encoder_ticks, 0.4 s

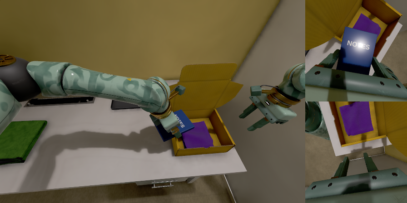R joints 50 86 -44 117 125 -98 -30, 395 -388 153, 0 21 -98, 100 -1 0, 45. L joints 102 8 -103 105 96 -68 49, 421 -100 137, 12 -36 -93, -94 -33 1, 95. Torso joints 264. Base. Head -5 48. Camera 176 -7 547, 67 -6 -74, -9 -100 0
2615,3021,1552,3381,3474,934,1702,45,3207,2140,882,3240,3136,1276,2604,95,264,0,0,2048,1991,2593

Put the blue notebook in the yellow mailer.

2615,3021,1552,3381,3475,934,1702,45,3119,1953,931,2948,3238,1262,2261,87,264,0,0,2048,1991,2593
